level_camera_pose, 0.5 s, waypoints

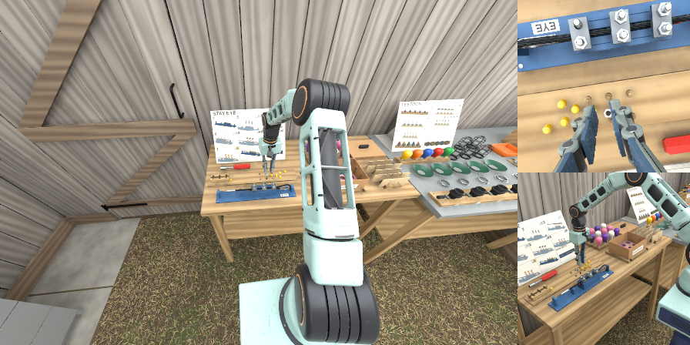R 51 639 633, 0 100 0, -98 0 -21, 19. Base. Camera 725, 0 73 69, 100 0 0
R513660408500600500402500479019 B500500500

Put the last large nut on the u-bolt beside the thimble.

R510665416500600501410500457019
